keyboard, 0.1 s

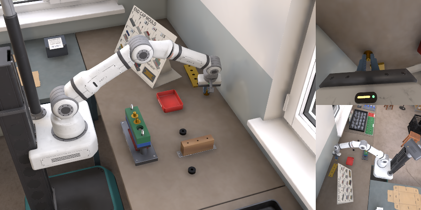R 244 1246 1578, -3 94 34, -100 -1 -5, 13. Base. Camera 2015, 0 65 76, 100 0 0

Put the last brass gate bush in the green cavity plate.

> a8 r14 s10 x13
